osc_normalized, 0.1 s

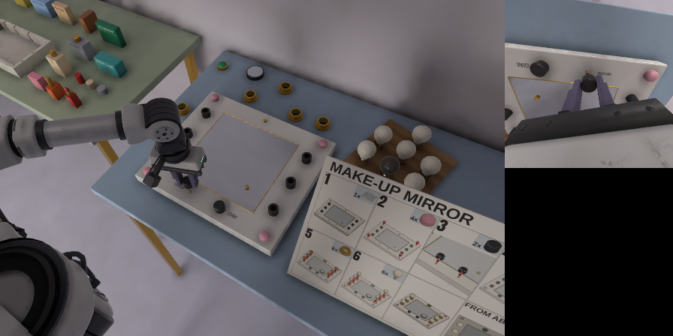R 582 137 73, 1 1 -100, -34 94 0, 27. Base. Camera 315 -264 787, 44 33 -83, 53 -85 -6

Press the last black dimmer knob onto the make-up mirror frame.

[-0.008, -0.007, -0.025, 0.000, 0.000, 0.000, 1.00, 0.000, 0.000, 0.000]
